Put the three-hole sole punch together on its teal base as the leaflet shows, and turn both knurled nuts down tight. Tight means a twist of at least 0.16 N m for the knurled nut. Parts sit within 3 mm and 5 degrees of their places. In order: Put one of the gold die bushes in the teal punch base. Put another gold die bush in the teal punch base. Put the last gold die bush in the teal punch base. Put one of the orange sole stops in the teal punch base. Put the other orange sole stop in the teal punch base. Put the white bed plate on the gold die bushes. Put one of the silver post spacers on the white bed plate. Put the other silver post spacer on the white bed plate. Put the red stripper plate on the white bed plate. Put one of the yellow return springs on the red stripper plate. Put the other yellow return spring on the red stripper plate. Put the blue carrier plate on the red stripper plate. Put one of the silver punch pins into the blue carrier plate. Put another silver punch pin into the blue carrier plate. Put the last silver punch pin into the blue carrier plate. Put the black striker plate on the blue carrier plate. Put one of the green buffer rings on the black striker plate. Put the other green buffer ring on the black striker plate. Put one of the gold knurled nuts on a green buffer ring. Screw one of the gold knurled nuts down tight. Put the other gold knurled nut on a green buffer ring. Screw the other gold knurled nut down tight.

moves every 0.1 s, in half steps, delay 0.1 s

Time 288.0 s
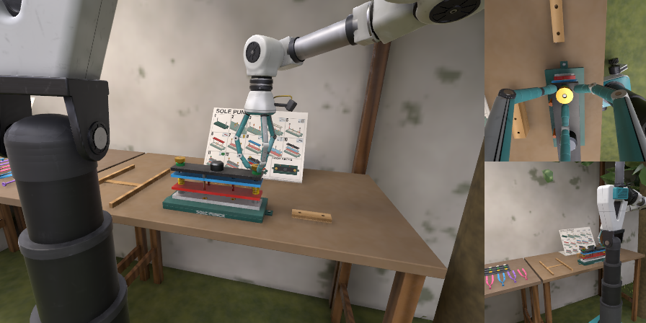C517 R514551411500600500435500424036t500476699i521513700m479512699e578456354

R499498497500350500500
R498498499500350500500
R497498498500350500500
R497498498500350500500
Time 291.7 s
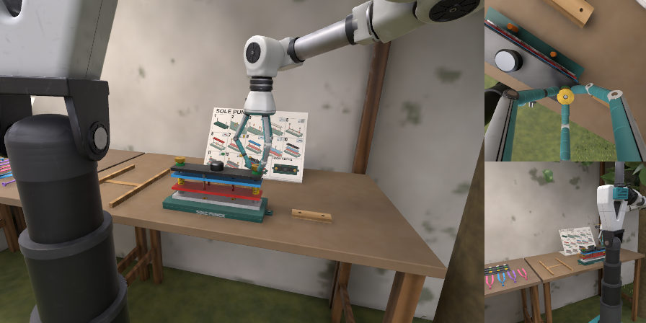C517 R514551411500600500596500472025t500482699i517509699m483510699e578456354

R496496495500642500500
R496496495500642500500
R496496495500644500500m522484490
R496496495500644500500i473490489
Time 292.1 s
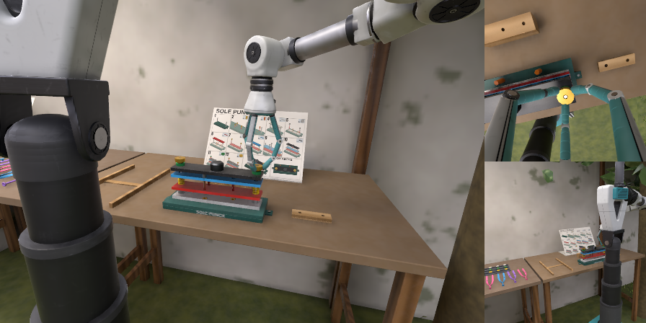C517 R514551411500600500545500411024t500482699i517508699m484510699e578456354

R496496495500644500500e502488497
R494496494500642500500
R493496496500640500500
R493496496500624500500i474491490
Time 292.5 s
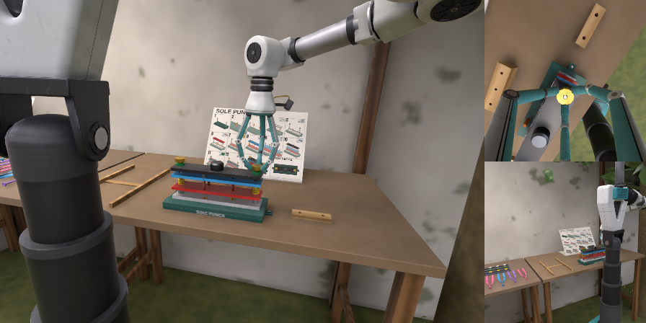C517 R515551411500600500456500410024t500482699i516508699m483509699e578455354

R493496496500604500500
R495496497500582500500
R495496497500564500500i471495490m519481491
R495496497500544500500i470498490m518479491
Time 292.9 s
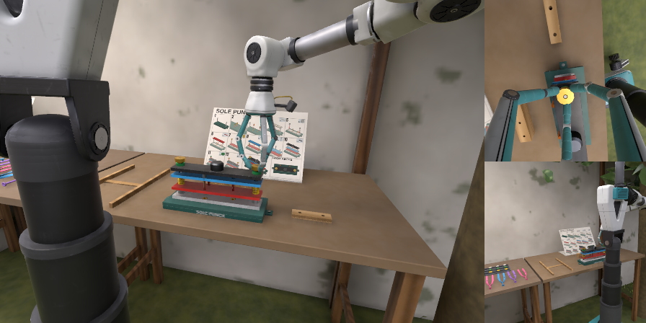C517 R515551411500600500419500441024t500482699i518504699m486513699e578456354

R495496497500530500500i469499490m517477491
R495496497500522500500
R497498498500496500500i469501490m517475491
hold
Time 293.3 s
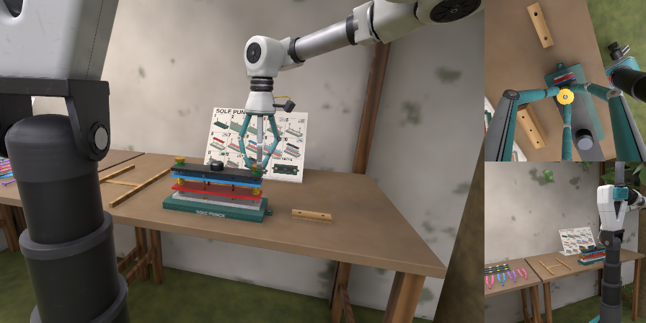C517 R515551411500600500410500456024t500482699i518505699m485513699e578456354

Ri468502490m516474490
hold
hold
Rt500512496i482496494m513486494
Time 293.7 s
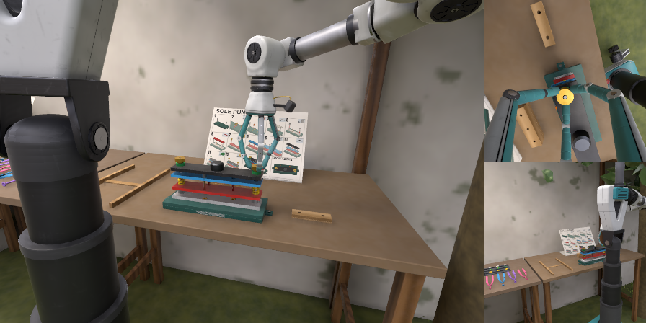C517 R515551411500600500413500451024t500482699i517506699m484511699e578456354

Rt500503499i495500499m503496499
Rt500499500i501500500m499500500
Rt500499500i501501500m498500500
Rt500499500i501502500m498501500
Rt500498500i501502500m498501500
Rt500494500i504505500m496502500
Ri503506500m496501500
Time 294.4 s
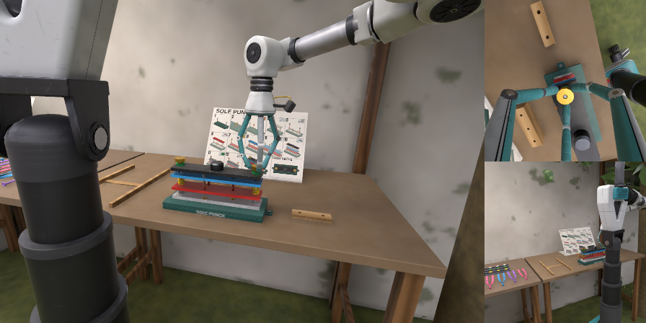C517 R515551411500600500412500452031t500479699i521507699m481513700e578456354

Rm497500500
hold
Ri500501500m499499500
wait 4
R498498499
hold
hold
R498478499
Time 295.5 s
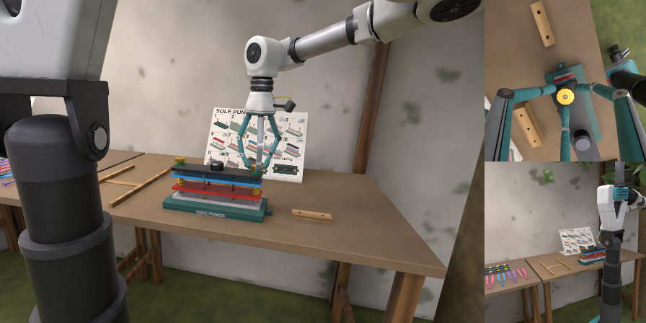C517 R515551411500600500412500452040t500474699i523513699m477513700e578456354

R495458497t500496500i503502500m497502500
R487426491t500491500i508505500m492505500
R471406482t500491501i508505500m492505500
R451394469
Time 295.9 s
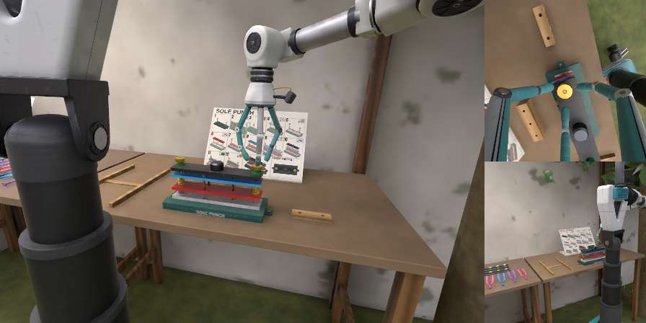C517 R513542410500600500412500452056t500466699i530517699m470517700e578453353

R434394458t500498500m498501500
R428404453
R431418456
R441434462
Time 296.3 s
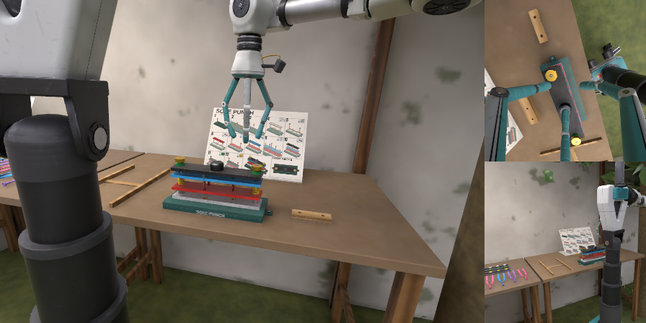C517 R504527404500600500412500452060t500464699i532518699m469518700e578453356

R455450471
R470470481
hold
hold
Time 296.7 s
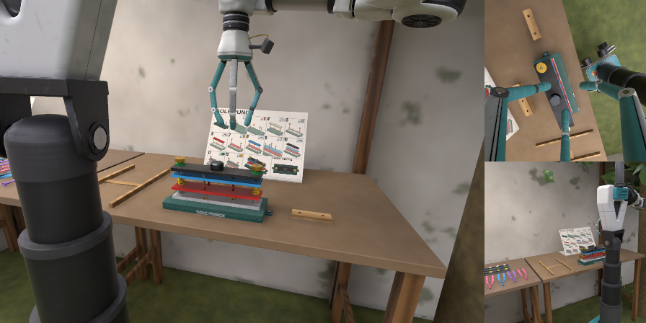C517 R497519400500600500412500452060t500464699i532518699m469518700e576456362

R497496498
hold
hold
hold
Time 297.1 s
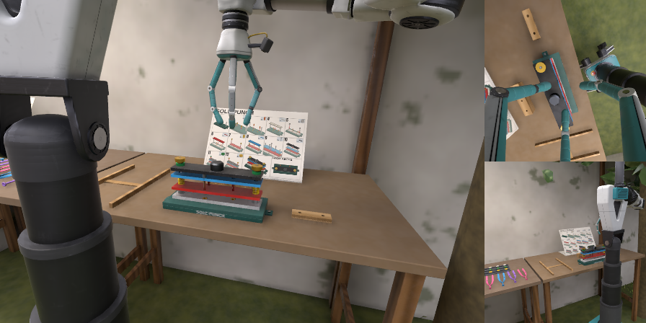C517 R497519400500600500412500452060t500464699i532518699m469518700e576457363

hold
hold
hold
hold
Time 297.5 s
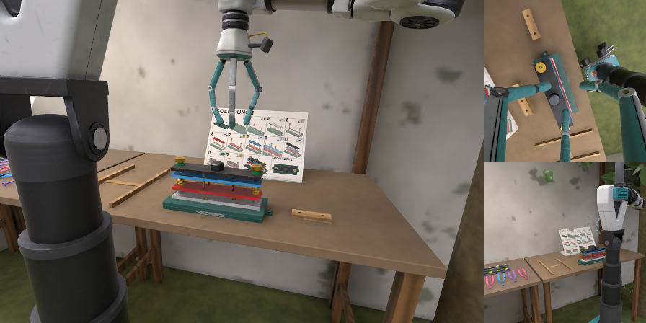C517 R497519400500600500412500452060t500464699i532518699m469518700e576457363

done
